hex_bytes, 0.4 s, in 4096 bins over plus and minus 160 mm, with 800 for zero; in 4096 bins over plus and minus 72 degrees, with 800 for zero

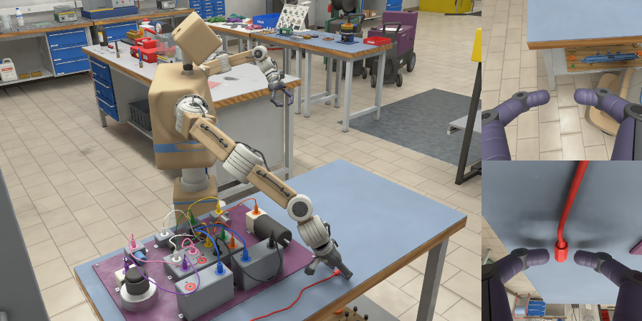R 259 903 1046, 40 87 29, -58 -1 81, 26, tips 0 -22 130, 0 21 131. L 187 700 1994, 34 69 -64, -85 -6 -52, 26, tips 0 21 130, 0 -21 131. Base. Camera 906, -2 44 90, 100 4 0

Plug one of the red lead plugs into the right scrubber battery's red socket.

82D80684C800800800CA28008008008008008007F87FE7FB800800800CCA800800800800800800800800800
